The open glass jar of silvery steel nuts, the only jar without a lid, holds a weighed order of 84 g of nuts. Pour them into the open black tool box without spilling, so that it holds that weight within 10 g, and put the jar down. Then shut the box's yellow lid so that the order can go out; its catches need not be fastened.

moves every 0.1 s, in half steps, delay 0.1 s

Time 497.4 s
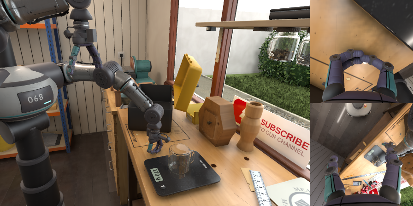C522 R454526377500600500546500589083t500450596i508549597m492549597e405504364 L503615407503600500433502426000t500504584i508498584m492498584e459540420

L494492501
L500480500
L499466502t500501500i500498500m500498500
L497458505t500506500i500494500m500493500
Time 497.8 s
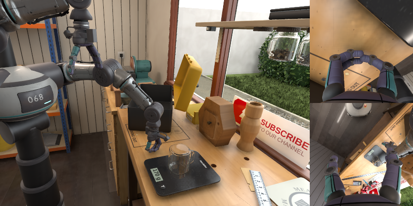C522 R454526377500600500546500589083t500450596i508549597m492549597e405504364 L502613407501600500433500426000t500504584i508498584m492498585e458538420

L497464505t500509501i500491500m500490500
L498478503
L499490502t500504500
L499496502
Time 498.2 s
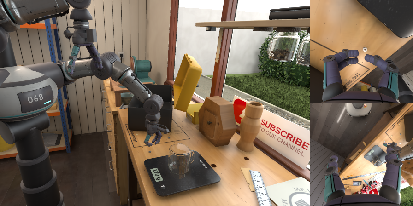C522 R454526377500600500546500589083t500450596i508549597m492549597e405504364 L501607407501600500433500426009t500511584i508491584m492491584e457532421

hold
hold
L498504499500490500500
L497510498500478500500
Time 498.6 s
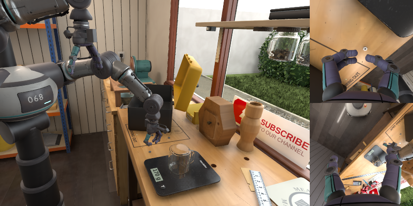C522 R454526377500600500546500589083t500450596i508549597m492549597e405504364 L501606408501600500433500425012t500512584i508489584m492488585e457532421

L492518497500464500500
L491524496500454500500
L492522497500460500500
L495514497500472500500
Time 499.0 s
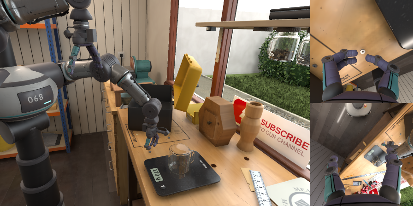C522 R454526377500600500546500589083t500450596i508549597m492549597e405504364 L500610407500600500457500410013t500512584i508489584m492488585e457534419

hold
L499502502500496500500
hold
hold
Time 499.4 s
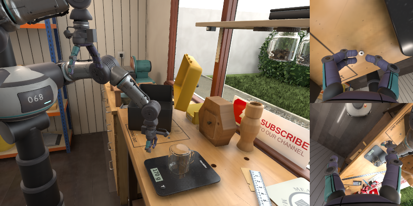C522 R454526377500600500546500589083t500450596i508549597m492549597e405504364 L499612407500600500465500406013t500512584i508489584m492488585e456535418

L500508500500498500500
L500518500500496500500
L500518500
L500512500500498500500
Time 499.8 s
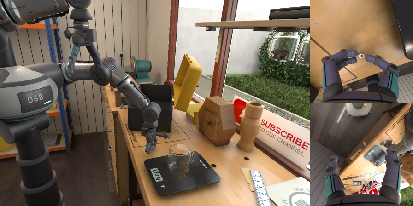C522 R454526377500600500546500589083t500450596i508549597m492549597e405504364 L499615407500600500467500406013t500512584i508489584m492488585e457537418

hold
hold
Lt500498500i500501500m500501500
Lt500495500i500505500m500505500
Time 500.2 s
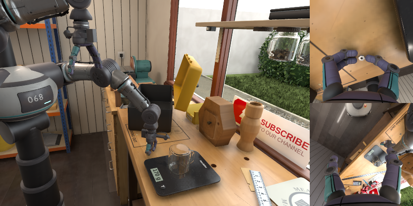C522 R454526377500600500546500589083t500450596i508549597m492549597e405504364 L499616407500600500467500405012t500512584i508489584m492488584e457538418

hold
Lt500499500i500501500m500501500
Lt500499499i500501499m500501499
hold
